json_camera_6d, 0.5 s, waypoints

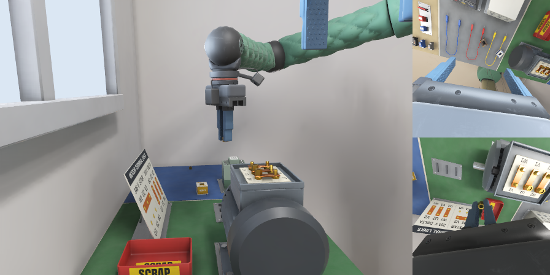R 46 -4 732, 2 99 16, 47 14 -87, 12. L 103 -81 210, 3 99 17, -11 -16 98, 110. Base. Camera 389, -3 -99 -16
{"right": {"position": [0.046, -0.004, 0.732], "rotation": [0.884, -0.095, 0.458, 0.468, 0.136, -0.873], "gripper": 0.012}, "left": {"position": [0.103, -0.081, 0.210], "rotation": [-0.994, 0.046, -0.101, -0.107, -0.161, 0.981], "gripper": 0.110}, "base": [0.000, 0.000, 0.000]}

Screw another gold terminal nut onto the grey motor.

{"right": {"position": [0.097, 0.025, 0.664], "rotation": [0.711, -0.137, 0.690, 0.703, 0.097, -0.705], "gripper": 0.000}, "left": {"position": [0.103, -0.080, 0.210], "rotation": [-0.994, 0.045, -0.101, -0.107, -0.161, 0.981], "gripper": 0.110}, "base": [0.000, 0.000, 0.000]}
